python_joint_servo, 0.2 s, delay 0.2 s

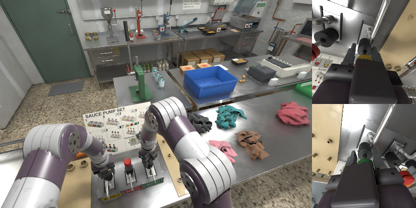R joints -14 28 35 94 0 22 161, 418 -102 952, 0 0 -100, -54 84 0, 48. L joints -12 22 45 89 -1 23 -161, 415 117 951, 0 0 -100, -12 99 0, 47. Torso joints 810. Base. Camera 25 -25 1695, 73 -21 -65, -28 -96 0
right.servo_j([-0.241, 0.491, 0.617, 1.643, -0.004, 0.393, 2.817])
right.gripper.move(0.048)
left.servo_j([-0.201, 0.386, 0.787, 1.561, -0.009, 0.402, -2.807])
left.gripper.move(0.047)
torso.move(0.810)
base.move(0.000, 0.000, 0.000)

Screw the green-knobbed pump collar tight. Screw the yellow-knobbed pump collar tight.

right.servo_j([-0.243, 0.481, 0.613, 1.649, -0.009, 0.402, 2.292])
left.servo_j([-0.197, 0.378, 0.778, 1.569, 0.004, 0.412, -2.280])
base.move(0.000, 0.000, 0.001)
